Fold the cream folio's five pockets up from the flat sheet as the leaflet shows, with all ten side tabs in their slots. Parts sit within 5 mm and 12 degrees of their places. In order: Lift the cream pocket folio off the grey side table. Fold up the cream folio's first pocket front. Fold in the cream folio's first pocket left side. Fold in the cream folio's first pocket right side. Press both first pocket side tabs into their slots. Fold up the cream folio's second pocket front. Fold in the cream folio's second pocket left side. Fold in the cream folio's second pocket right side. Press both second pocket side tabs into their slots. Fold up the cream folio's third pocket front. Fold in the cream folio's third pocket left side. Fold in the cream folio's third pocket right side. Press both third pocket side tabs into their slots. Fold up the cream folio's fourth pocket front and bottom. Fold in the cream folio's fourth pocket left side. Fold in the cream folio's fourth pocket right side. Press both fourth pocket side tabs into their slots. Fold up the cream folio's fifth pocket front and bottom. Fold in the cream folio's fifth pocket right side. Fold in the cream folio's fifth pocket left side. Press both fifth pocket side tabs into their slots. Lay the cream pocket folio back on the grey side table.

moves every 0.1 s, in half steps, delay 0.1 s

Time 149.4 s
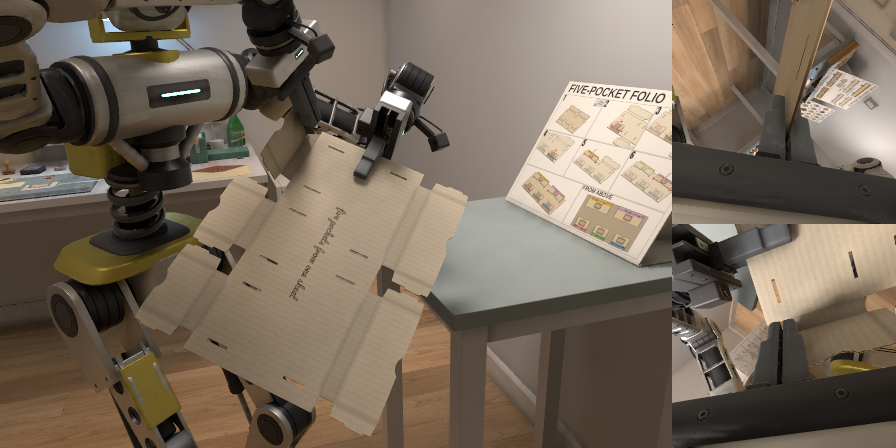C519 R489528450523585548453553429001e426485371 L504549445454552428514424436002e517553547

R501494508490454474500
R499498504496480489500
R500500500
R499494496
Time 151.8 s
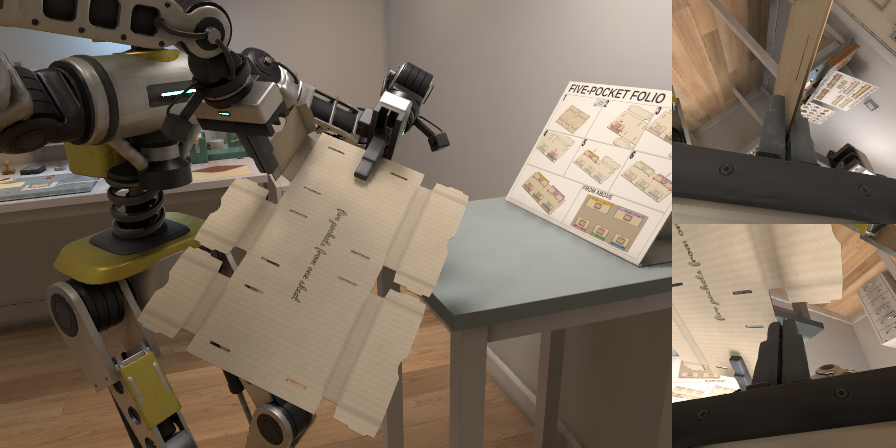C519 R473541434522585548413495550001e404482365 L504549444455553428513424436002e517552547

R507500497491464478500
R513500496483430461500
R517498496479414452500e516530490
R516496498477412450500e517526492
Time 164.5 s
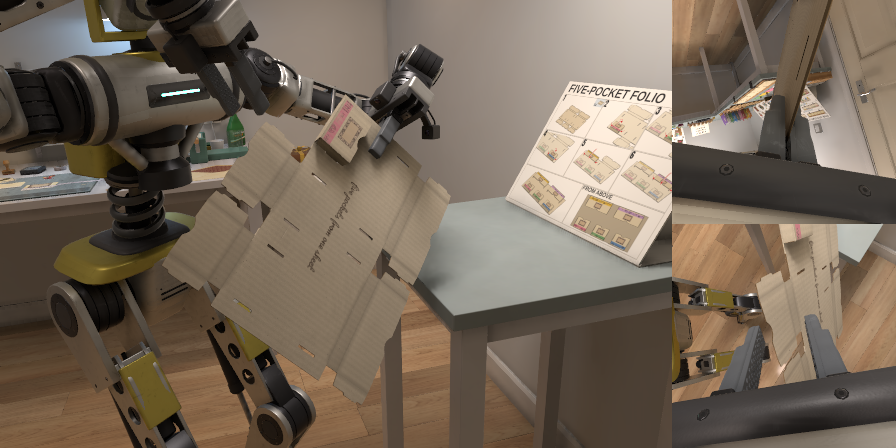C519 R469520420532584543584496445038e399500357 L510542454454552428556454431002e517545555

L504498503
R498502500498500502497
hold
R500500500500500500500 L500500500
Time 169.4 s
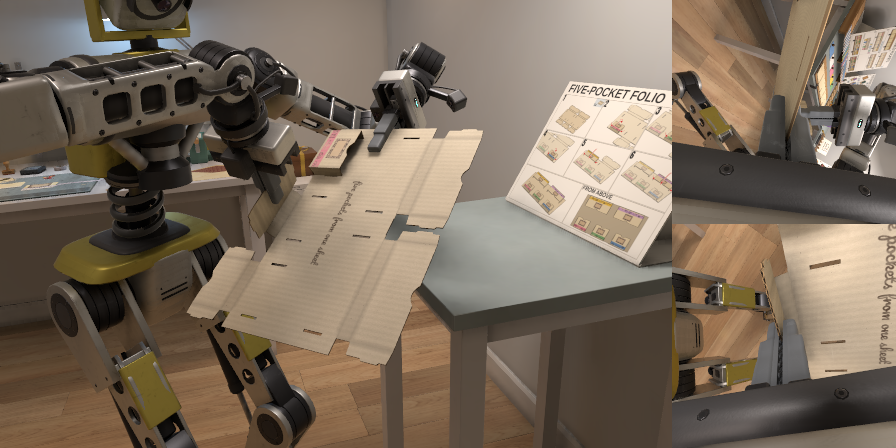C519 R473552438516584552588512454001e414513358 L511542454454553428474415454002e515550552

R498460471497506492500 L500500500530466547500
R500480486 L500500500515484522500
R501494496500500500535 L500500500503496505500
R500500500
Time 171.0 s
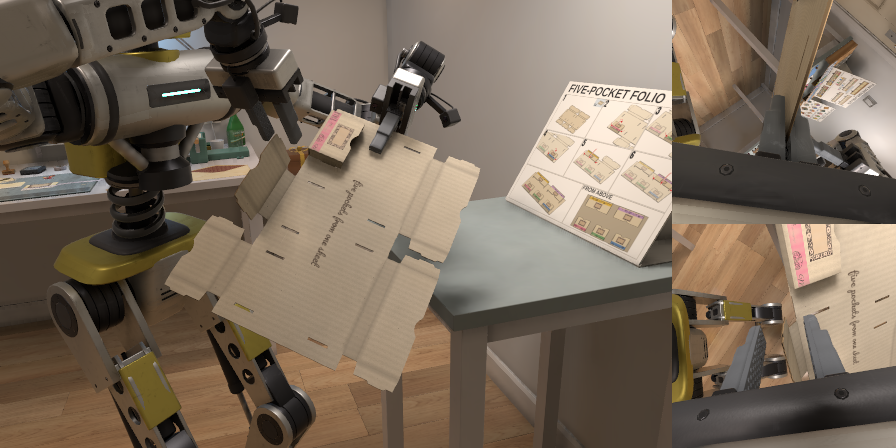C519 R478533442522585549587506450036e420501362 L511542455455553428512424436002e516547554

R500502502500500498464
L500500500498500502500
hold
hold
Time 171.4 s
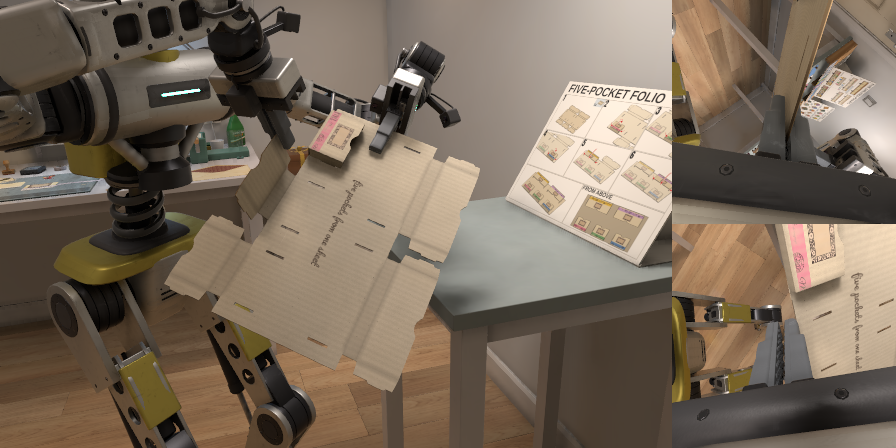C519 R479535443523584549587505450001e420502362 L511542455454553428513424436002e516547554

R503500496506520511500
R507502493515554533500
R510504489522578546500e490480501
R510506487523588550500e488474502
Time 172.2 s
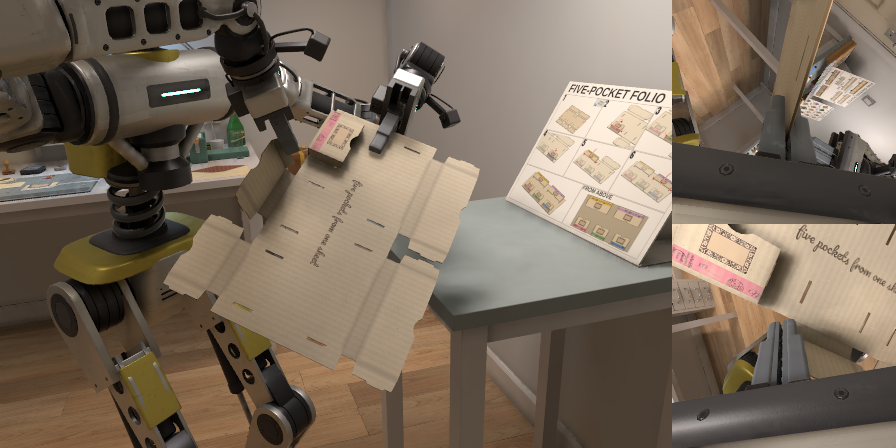C519 R481536439523585548512547413001e417496363 L511542454454553428513424436002e516547554

R494508487525588552500e480482499
R492508489523588552500e480480499
R491506493519570539500e484484502
R496502497509534520500
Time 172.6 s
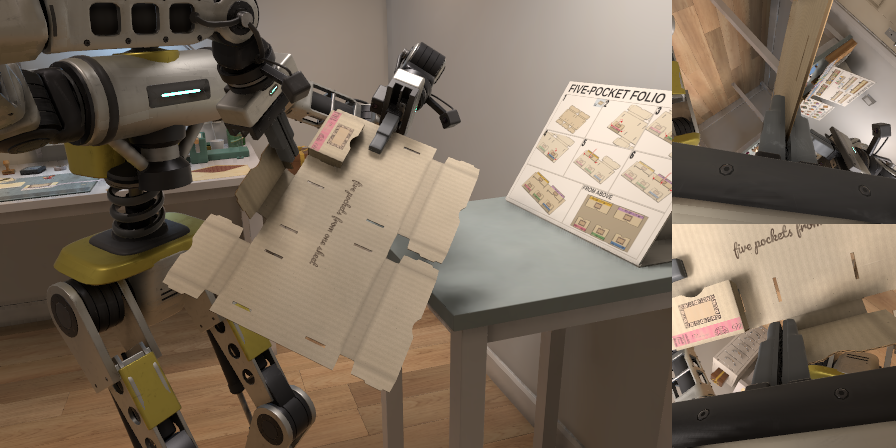C519 R480538437522585549442551437001e413492363 L511542455454552428513424436002e516548554

hold
R500498500502500500500
hold
hold
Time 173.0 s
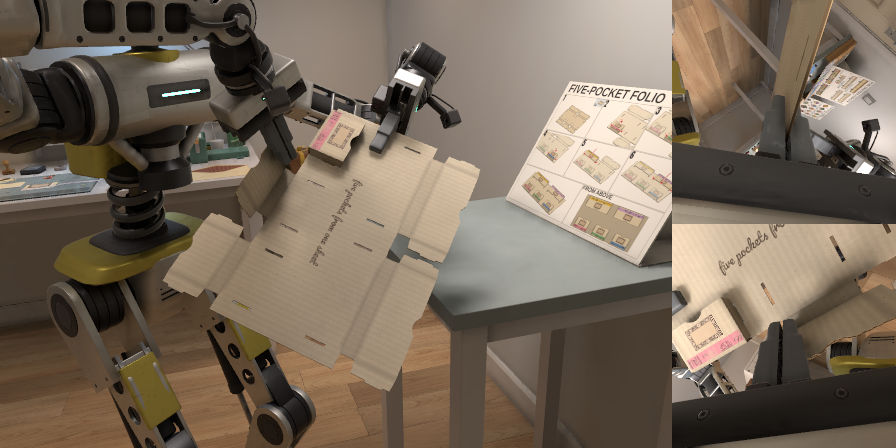C519 R480538436522585548428548449001e412491363 L511542455454552428513424436002e516548554

hold
R503496505492470483500
R507494507485440465500
R507492509482428459500
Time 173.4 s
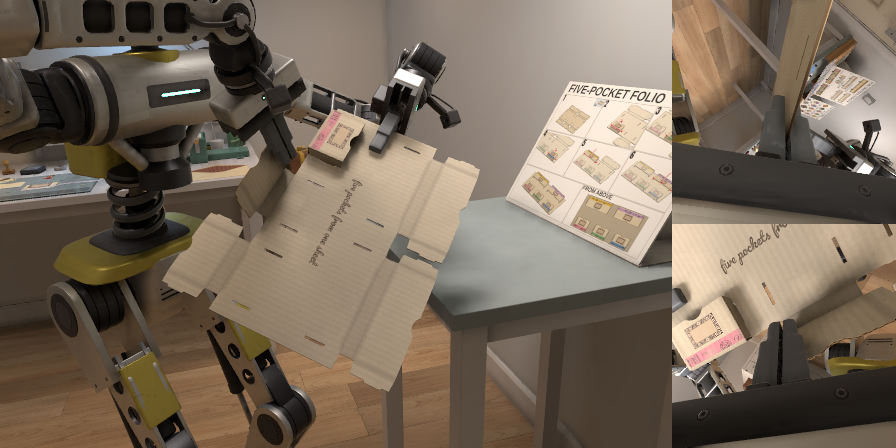C519 R480538436523585548435550443001e413491363 L511542455454552428513424436002e516548554

R504494511483432461529e514514500
R501496508489456476500
R500498502497484492500
R500500500
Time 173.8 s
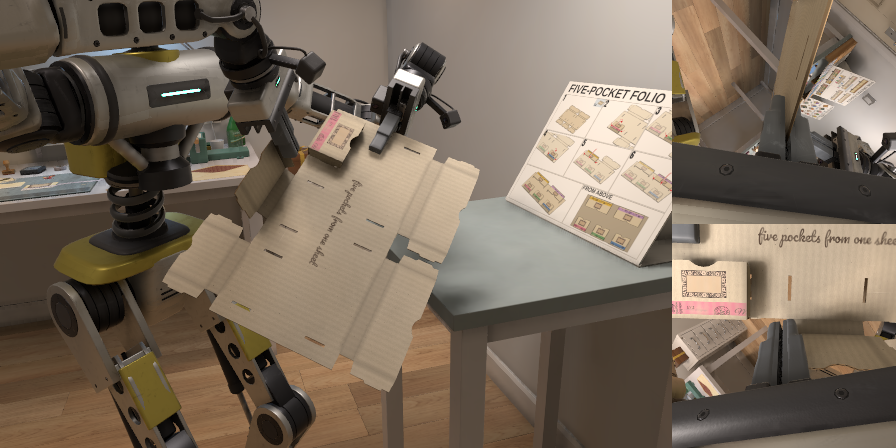C519 R481537438523585548480552417001e416494363 L511542455454552428513424436002e516548554

hold
hold
R498494498
R493468481
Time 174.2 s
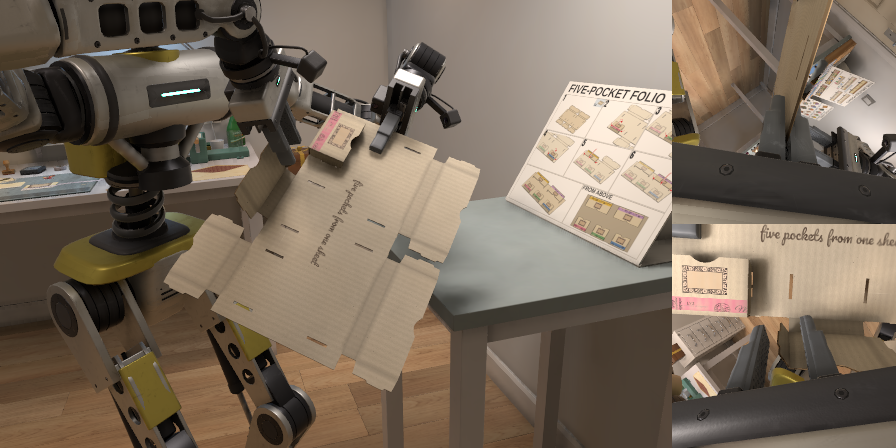C519 R481537438522585548481553417030e416494363 L511542455454552428513424436002e516547554

R483448465502506502500
R476468460509536520500
R471504463518570541503
R469524465523586552500e445494490
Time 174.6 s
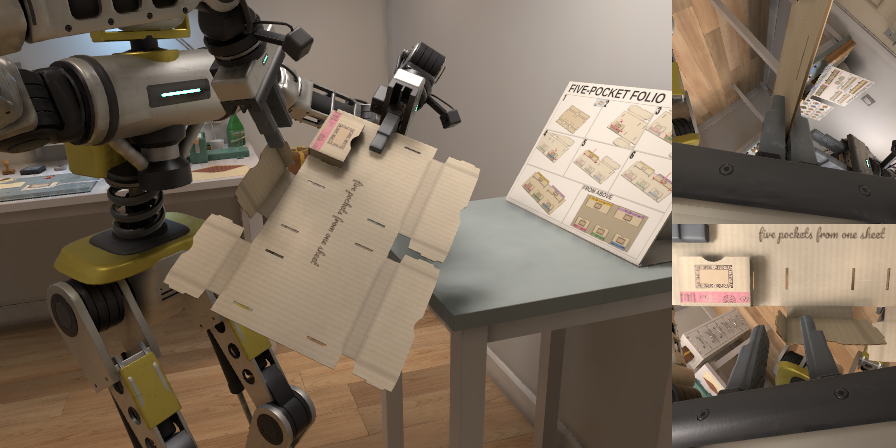C519 R478530432523584549470554421030e409493361 L511542455454552428513424437002e516547554

R467526465525590552500e442492494
R467526463523590552500
R467526463523590552500
R469526465523590552500
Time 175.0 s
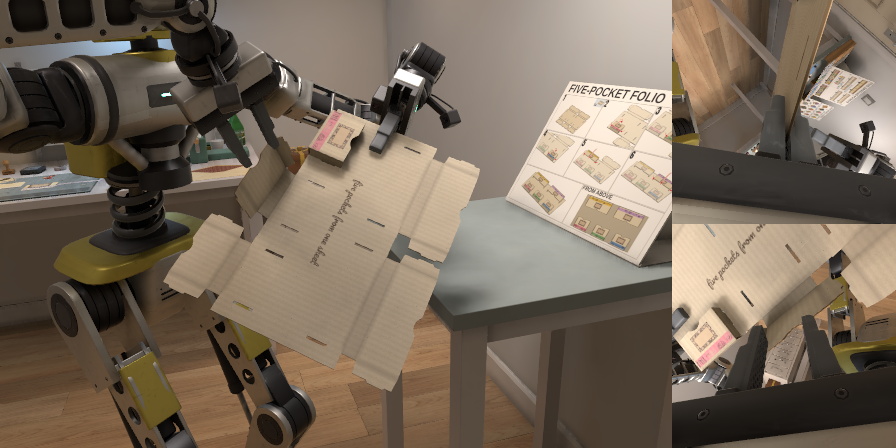C519 R471535425523584549414541470033e398492359 L511542455454552428513424437002e516547554

R470528467523588552503
R477540478521580548500e466504499
R485554494519566539500e484504500
R497554510511540524500e506502499
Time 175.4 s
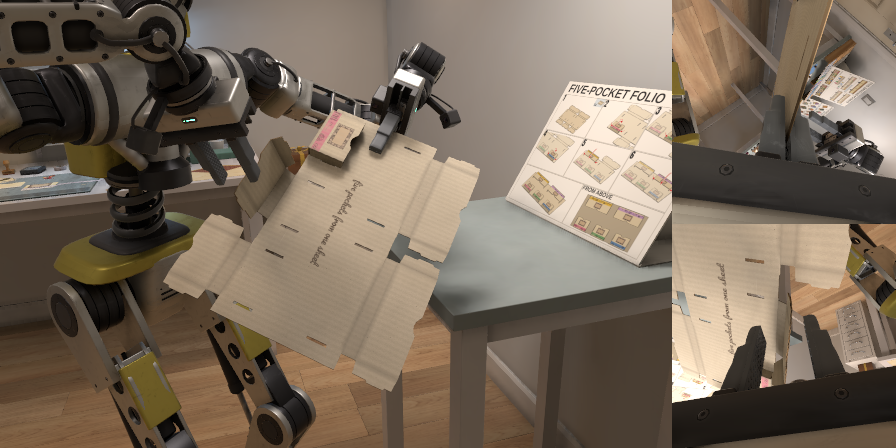C519 R465542418523584549406506534036e388494359 L511542455454552428513424437002e516548554

R505544519
R506526515
R503510507500500500464
R500500500
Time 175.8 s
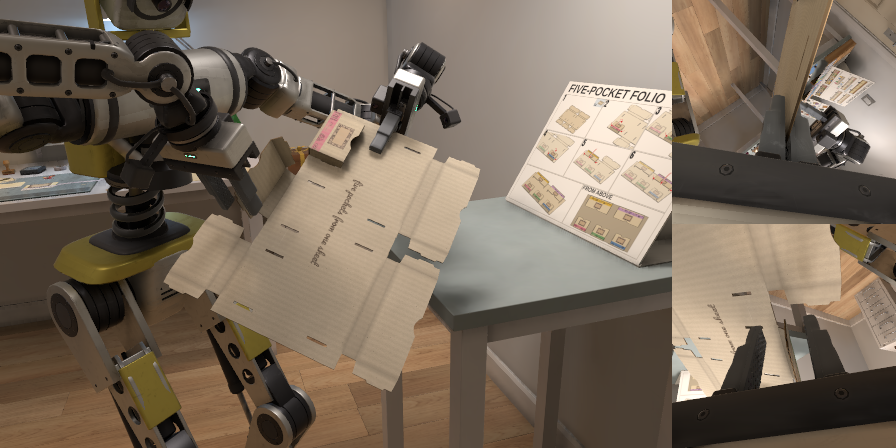C519 R465551421522584549413494550036e391495358 L511542455454552428513424437002e516547554

hold
hold
R502498498499494496500
R507498497489464478500
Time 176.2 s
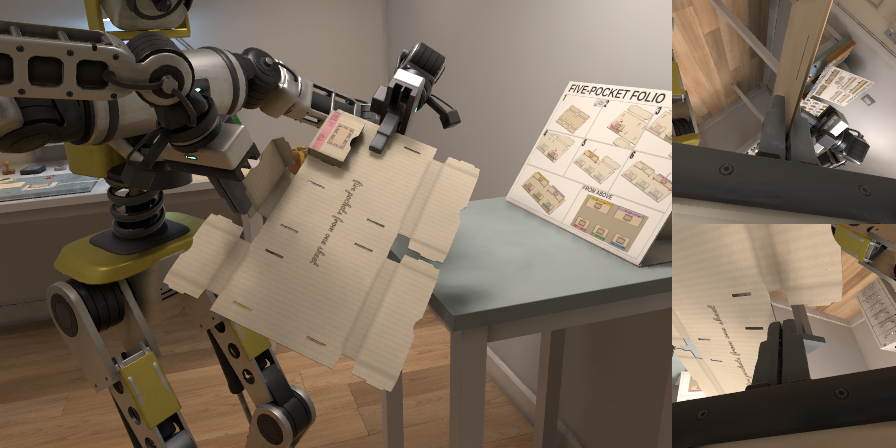C519 R465551421522584549414494550001e391495358 L511542454454552428513424437002e516547554

R513498496482430459500
R517500496479414450500
R516498498477412448500e516514498
R516494502477412448500e516510498
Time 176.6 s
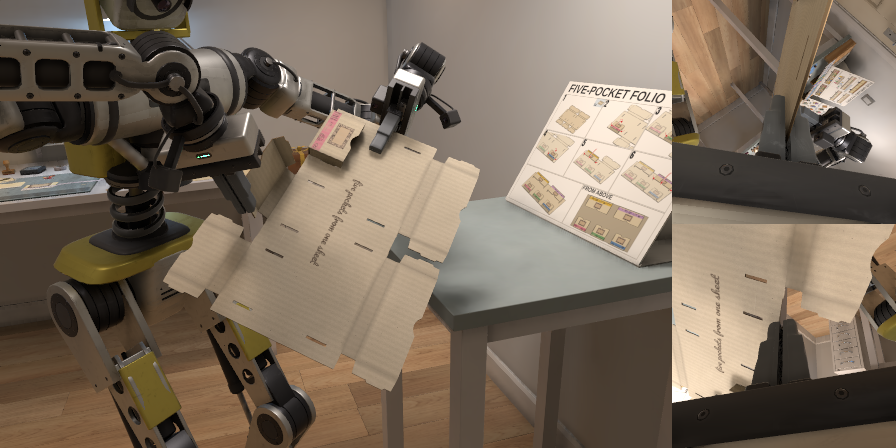C519 R467551420522584549403520510001e393498357 L511542455454552428513424437002e516547554

R515492506477412448500e516512498 Le501504496
R513492508477412448500e518514499
R511492510477412448500e514512498
R508490511477412448500
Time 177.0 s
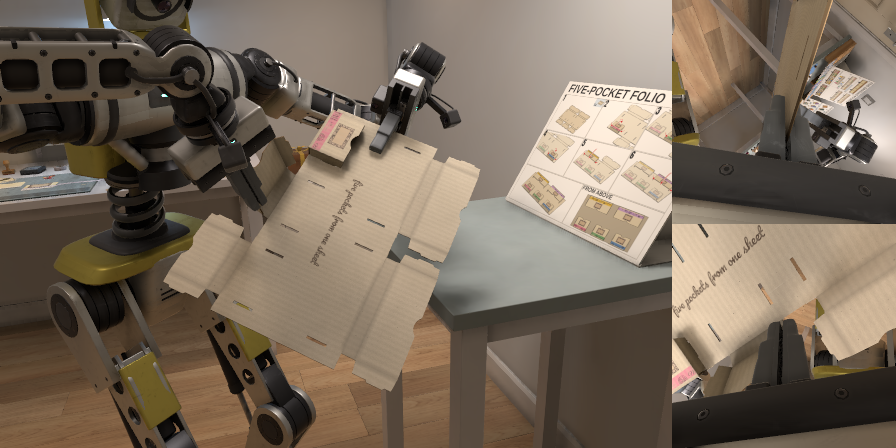C519 R470549421522585548431549447001e396500357 L511542455454552428513424436002e516548554

R506492511479416452500
R505494509486446470500
R502498502497486490500
R499502496508528513500
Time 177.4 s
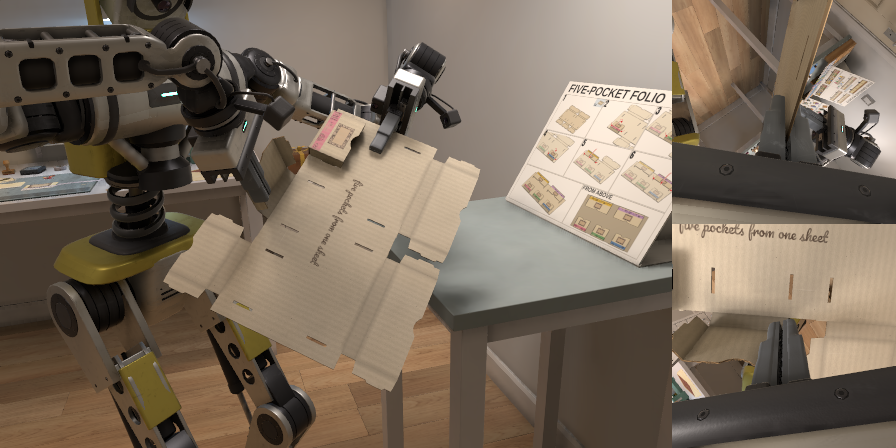C519 R472548423522585548486551415001e400503357 L511542455454552428513424437002e516548554

R497506492517558533500
R495506491520570541500e484486500
R493506491519568539529
R495504495511544524500
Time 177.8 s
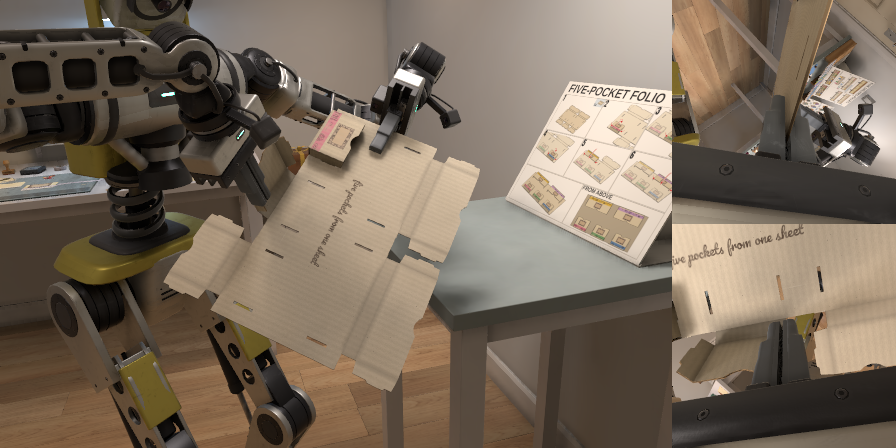C519 R471549422522585549450553431001e398501357 L511542455454552428513424436002e516548554

R498502498505516509500
hold
R498494498
R492468483500500500500
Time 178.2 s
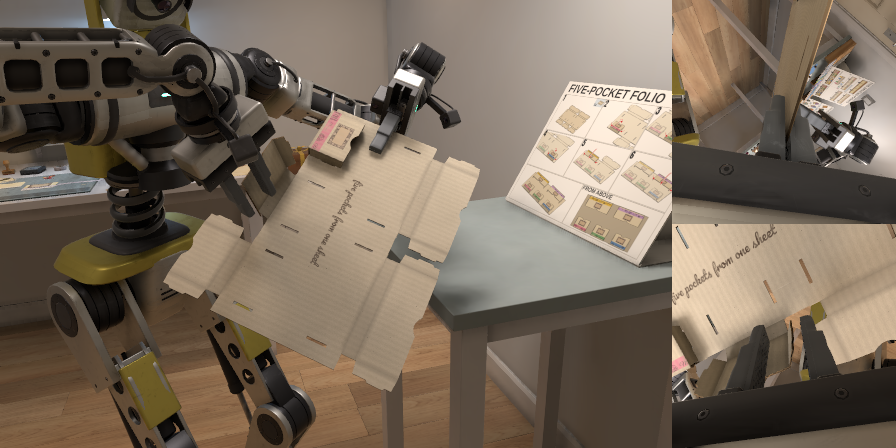C519 R471549421522584549433549445030e397500357 L511542455454552428513424436002e516548554

R488442468498500498532 L500500500503496505500
R511432469494492489500 L500500500517482525500
R538436477489484480540 L500498500530466547500
R559440482485482476533e533472509 L502500500536458558500
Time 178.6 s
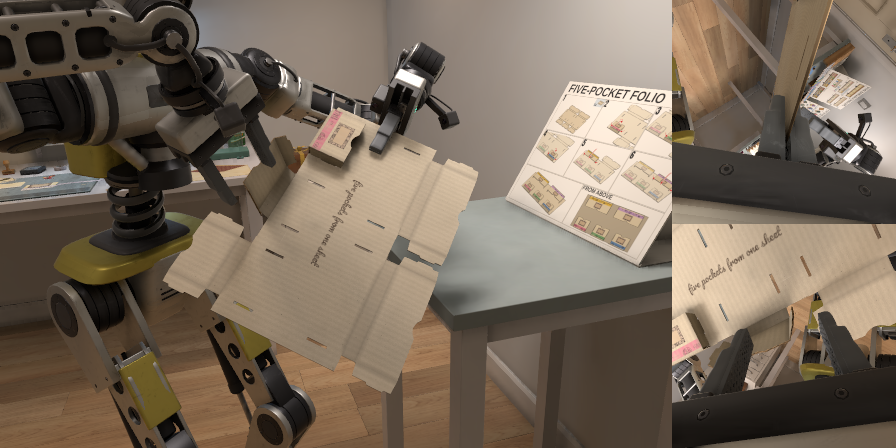C519 R470539416524585547436551443062e393499357 L511542454454553428522428434002e516547554

R565446483485482476520e537474509 L500500500536458558500
R555460486489486480500e533480509 L500500500528466546500
R538476489492490487500 L500500500518478531500
R521488493 L500500500510488516500
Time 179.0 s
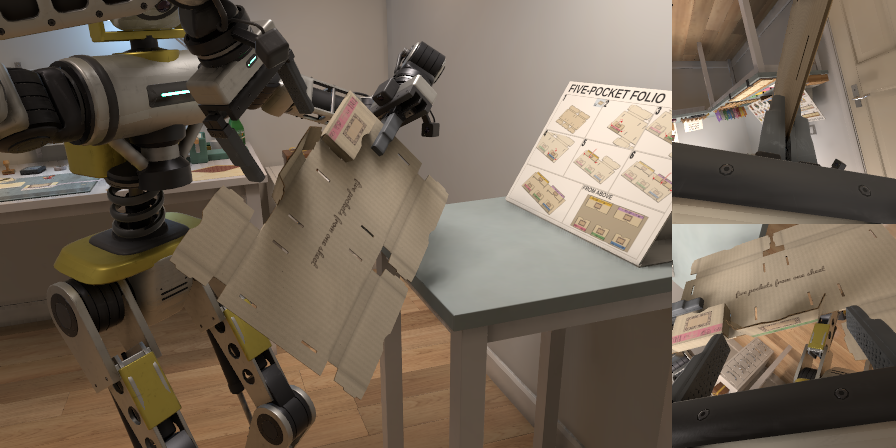C519 R482528413532584543452554430108e400494359 L511542454455553428563462432002e516543556

hold
hold
hold
R507520509
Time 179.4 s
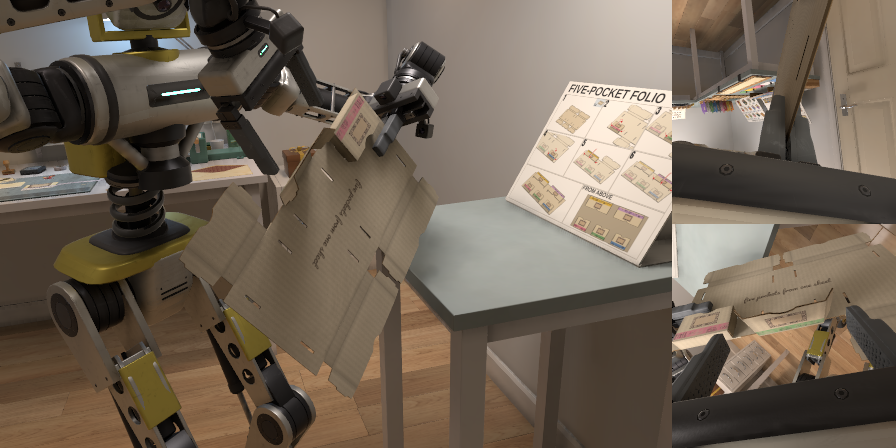C519 R485527412534584542455554429108e402493359 L511542454455553428569470434002e516543557

R514538516
R514538516
R510524512500500500497
hold
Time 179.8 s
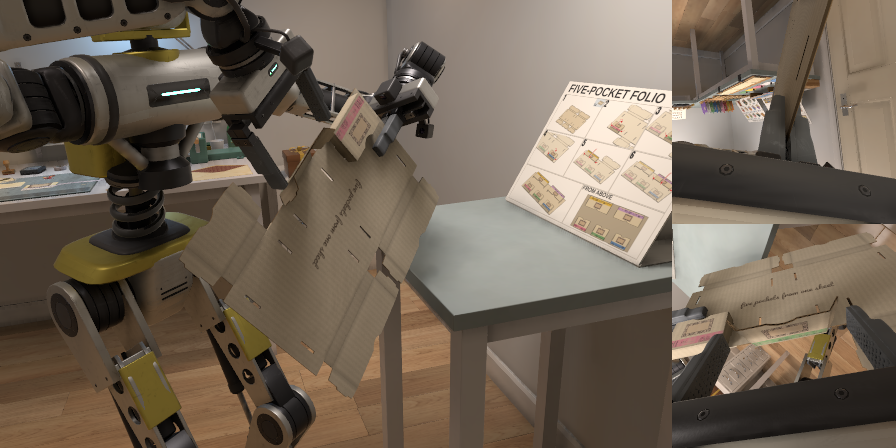C519 R487532414534584542455554429108e404495359 L511542454455553428569470434002e517543557

R502504502
R500500500500500500497
hold
R500500500500500500497
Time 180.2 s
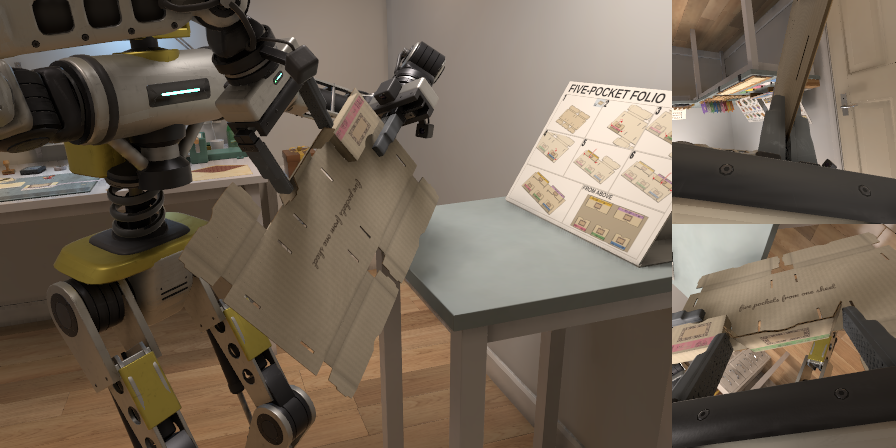C519 R488534415534584542455554429102e405495359 L511542454455553428569470434002e516543557

R500500500
R500500500500500500497
hold
R500500500500500500497
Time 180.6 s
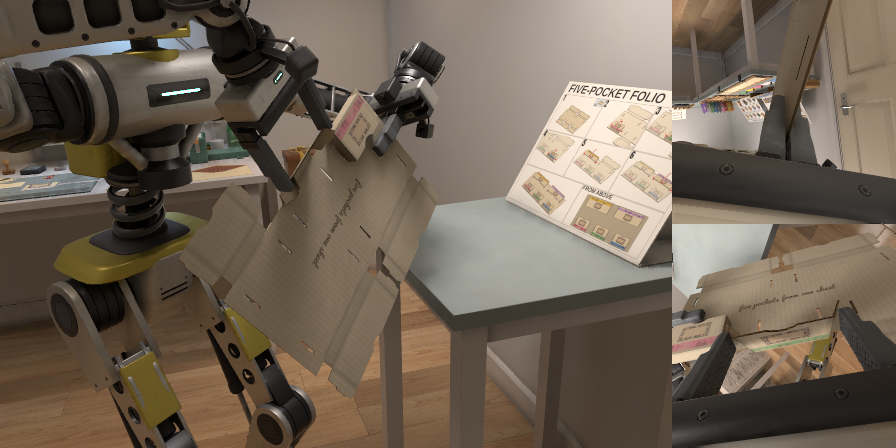C519 R488534415534584542455554429096e405495359 L511542454455553428569470434002e516543557

hold
R500500500500500500497
hold
R500500500500500500497
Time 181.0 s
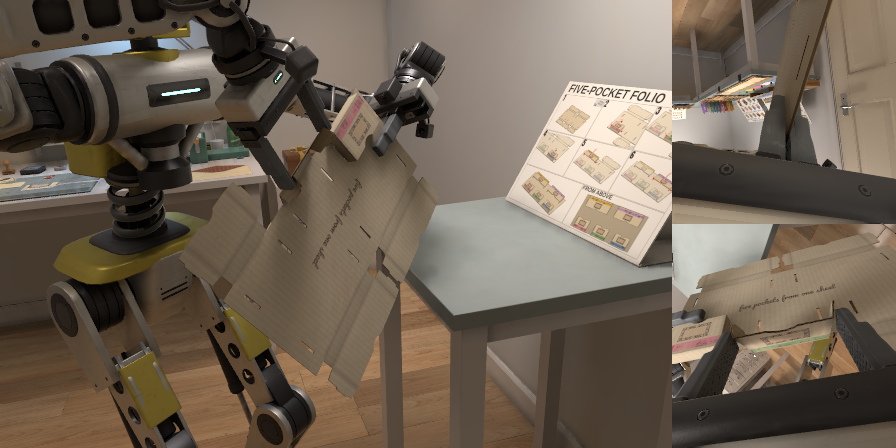C519 R488534415534584542455554429090e405495359 L511542454455553428569470434002e516543557

hold
R500500500500500500497
hold
hold
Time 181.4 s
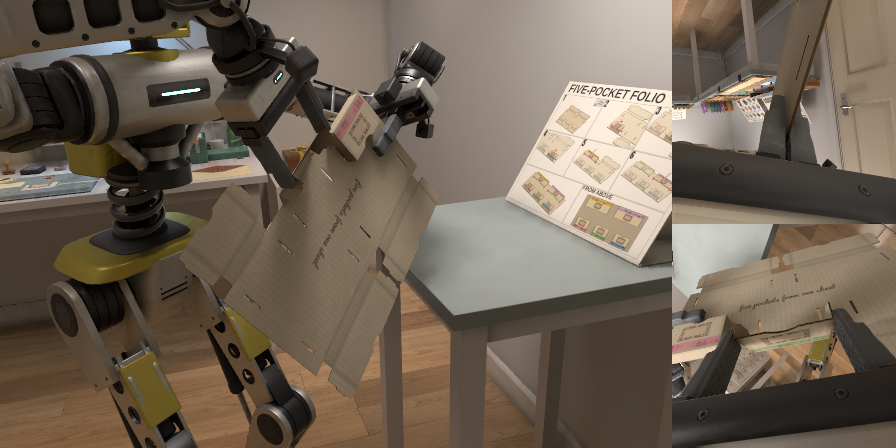C519 R488534415534584542455554429085e405495359 L511542454455553428569470434002e516543557

hold
hold
R485512518501498504500 L498498500485518478500
R470524536505494509500 L498498500470536453500e498522488
R469534544507492509500 L498498500464542442500
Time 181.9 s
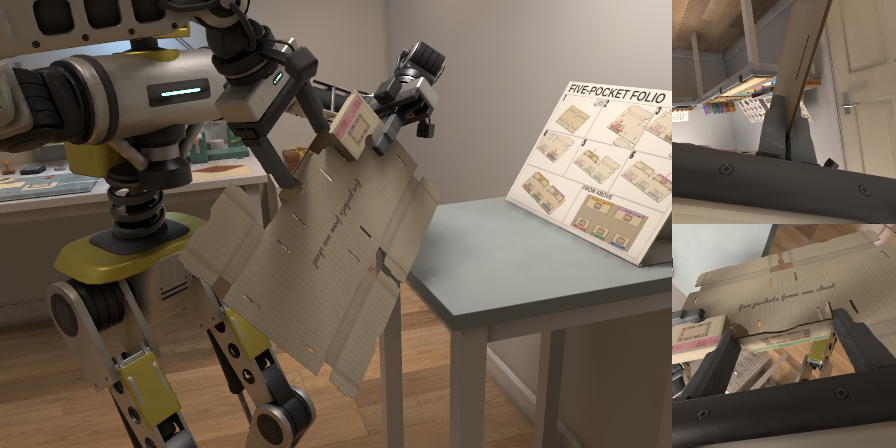C519 R487535416533584542455553429086e405495359 L511542454455553428564463432002e516543557

R476538543507492509500 L500500500462542444500
R484544542506492511500 L500500500462542444500
R490548541504490511500e532512505 L500500500462542444500
R498552538504492511500e539514508 L500500500464542444500
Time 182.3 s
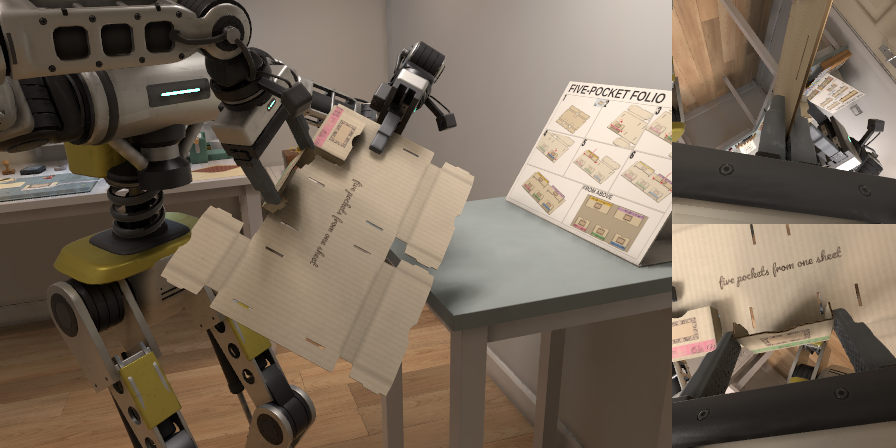C519 R481542425524584548455554429086e408498359 L511542455454553428519427434002e516548554

R505554537506492511500e545516511 L500498500464542444500
R516554531506492511500 L500498500462542444500
R521550525504492511500 L500498500465540446500
R514532516 L498500500477526466500
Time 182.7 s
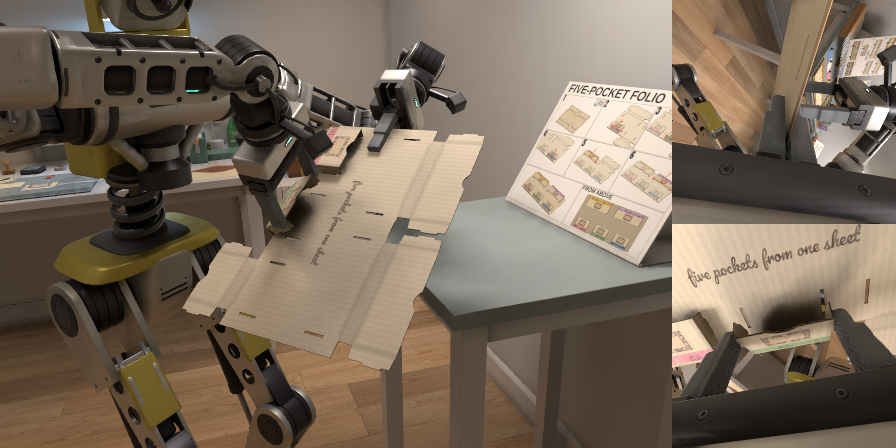C519 R482554433514583553455554428086e417502361 L511542455455553428467415458002e515551551

hold
R500502500
hold
hold
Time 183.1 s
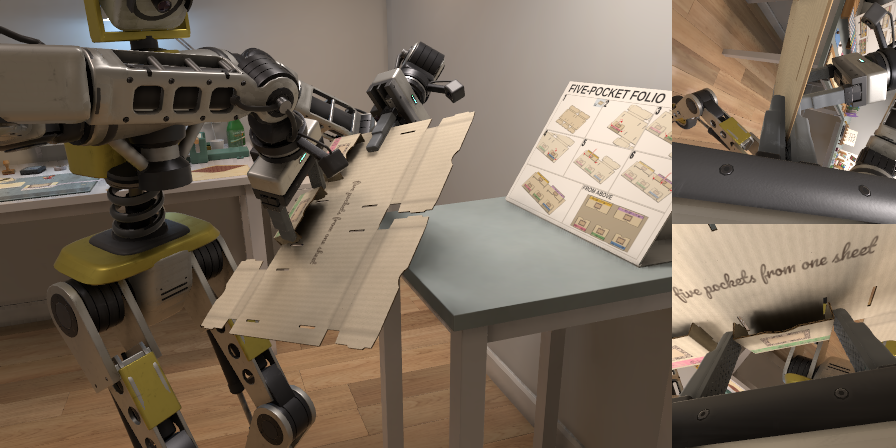C519 R484558435511583554455553428085e421504362 L511542455454553428450418471002e515553550

R503506505502500502500 L500498500495506495500
R507514507502498502500 L500498500490510486500
R509520509502498502500 L500500500488512482500
R509520509501498504500 L500500500486514484500
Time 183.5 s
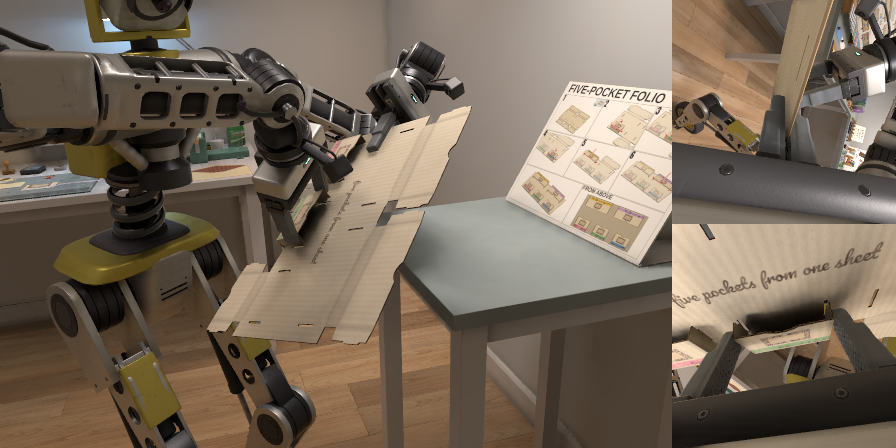C519 R485560436510583555455553428085e422505362 L511542455455553428444421477002e515553550

R507514505 L500498498490510488500
R506510503502500500500 L500498498495504495500
hold
R502502500500500500500 L498496500496500501500
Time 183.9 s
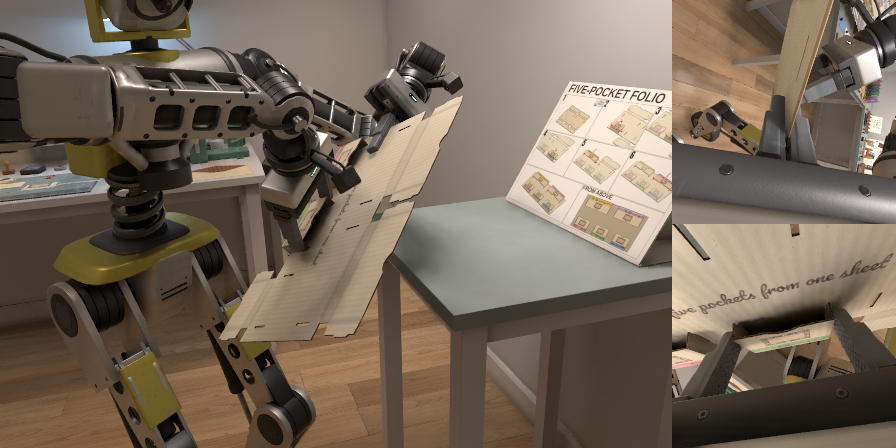C519 R486562437508582556455553428086e425507363 L511542455454554429436425484002e515554549

R502502500
hold
R500502500500500500494 L500498498
R498498498 L500498498499498506500
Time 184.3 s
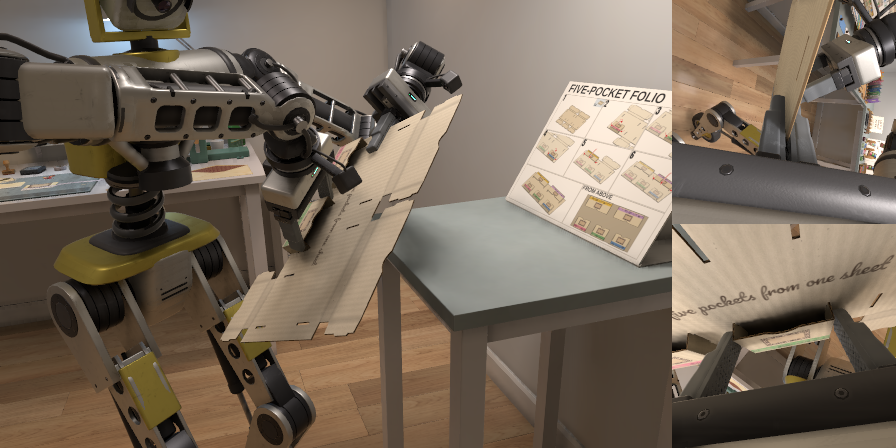C519 R487562437508582556455553428085e425507363 L511542455455553429435425485002e515553550

R494492497498502500519 L500498498501496508500
hold
hold
hold
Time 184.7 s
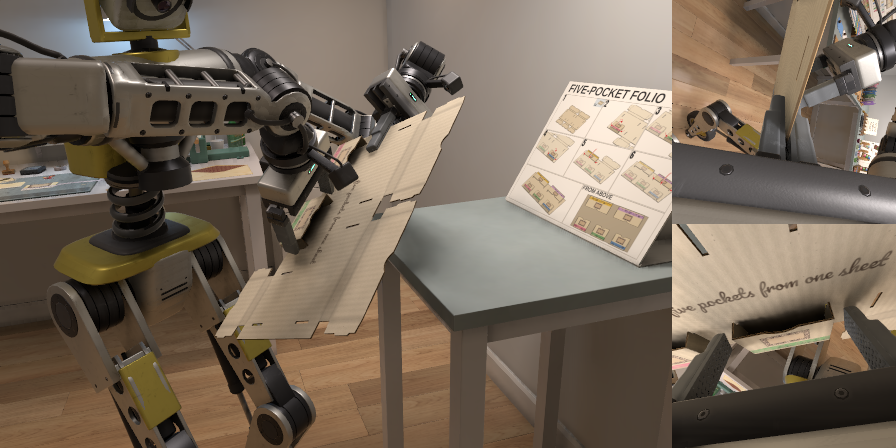C519 R486561437508583555455553428104e424507363 L511542455454553428438423483002e515553550

R498496498
R492472485
R486450474498496498500 L500500500503496505500
R475448478494484483500 L500500500516480527500
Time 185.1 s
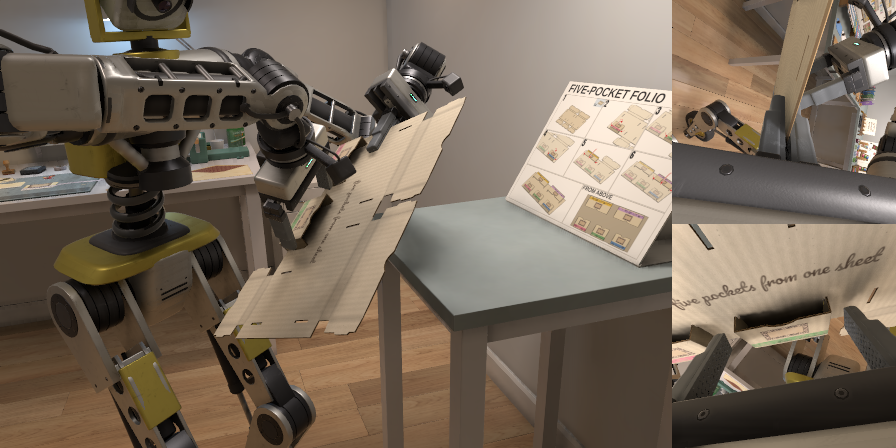C519 R485558435508583555455553428104e423506363 L511542455454552428439423483002e515554550

R467456489490470468485e454480485 L500500500533462551500
R468454487488464460500e447480486 L498500502541454565500
R473446478486462460472 L500498500541452567500
R485444465482460459500 L500500500541452567500
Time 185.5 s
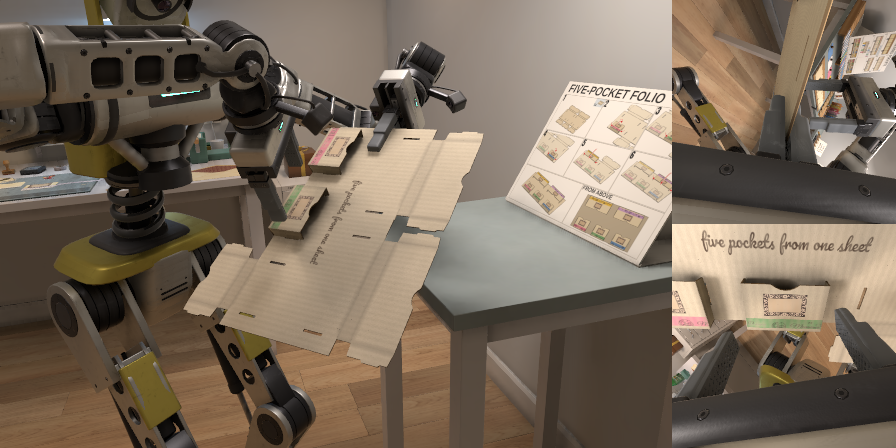C519 R478547431517584552484554417076e413502360 L511542455454552428478415452002e515551552

R498446459480454457487 L500500500541452567500
R512458461477446452500 L500500500541454565500e503484508
R519470466473438450493 L500500500539454562500
R522480471469432449500 L500500500538456560500
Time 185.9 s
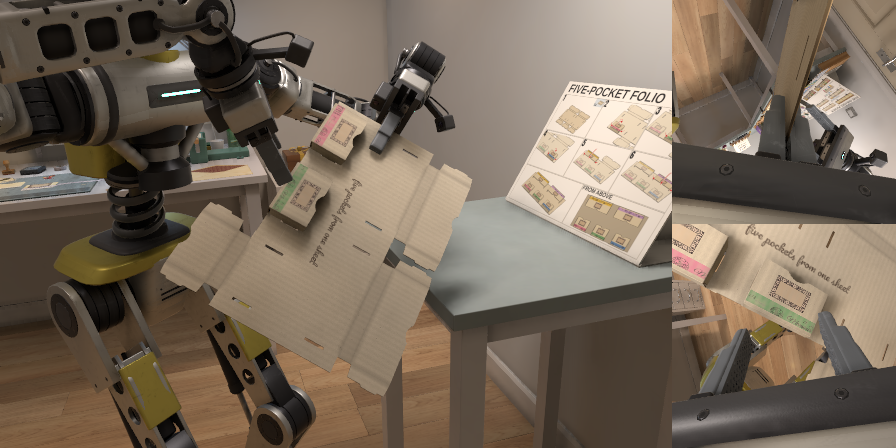C519 R479537423527584546531537413054e405501358 L511542455454553428536437431002e516547555

R524486475467432451495e502506500 L500500500536458558500
R531502480466438455500e508506501 L500500500533462553500
R538520489469448461496 L500500500529466549500
R541552512481468477500 L500498500519476533500
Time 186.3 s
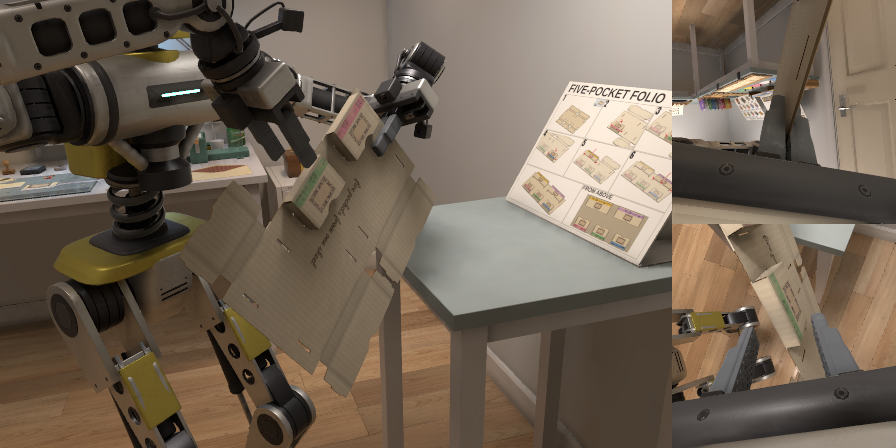C519 R485536418536584541575499434045e405503358 L511542455454552428574478436002e517543557

R542576532 L502500500510488516500
R533572535
R521550523 L500500500
R508524511
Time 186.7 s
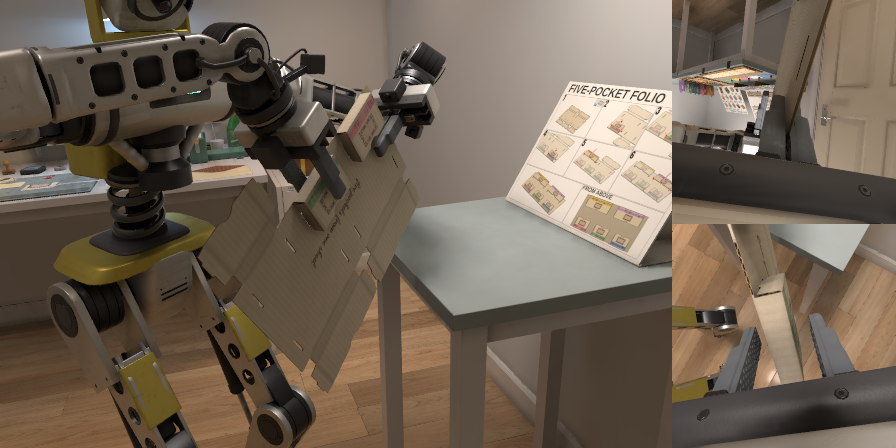C519 R492549424538584540581491442045e413508359 L511542455454552428581491442002e517542557

R504506503500500500470
R500500500
hold
hold
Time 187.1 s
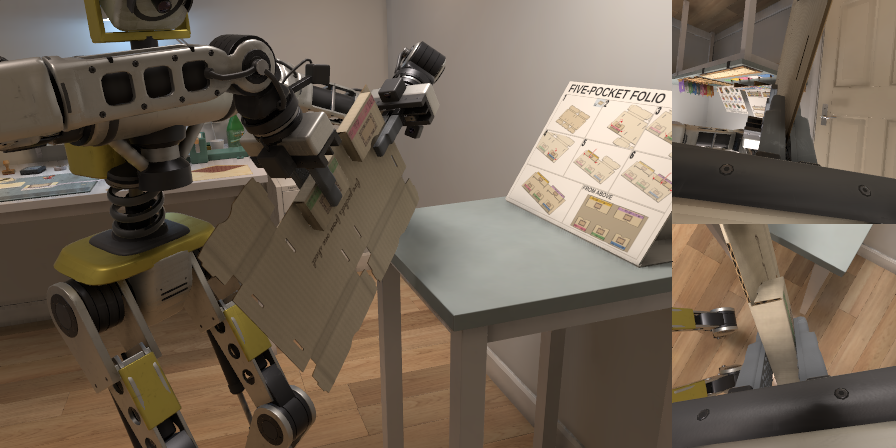C519 R493551424538584540581491442019e415510359 L511542454454552428581490442002e517542557

hold
hold
R500500500500502500527
hold
hold
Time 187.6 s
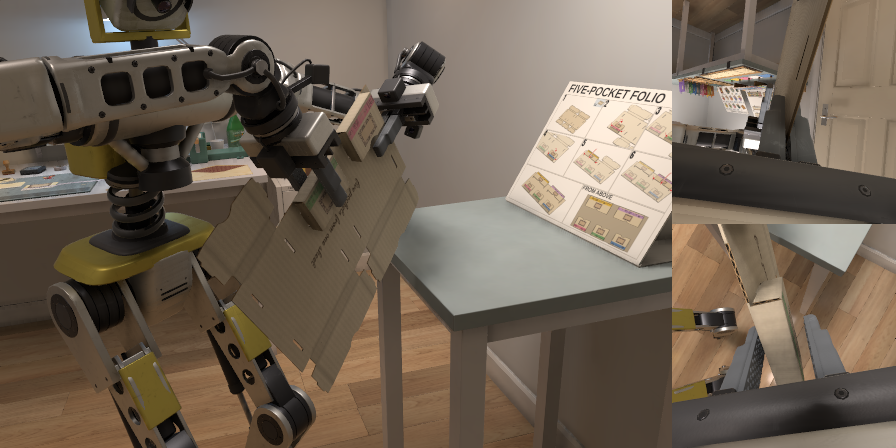C519 R493551424538584539581491441046e415510359 L511542455454552428581490442002e517542557

hold
R490474488
R470432467e459468492
R459402462500498502500 L503494507492510487500
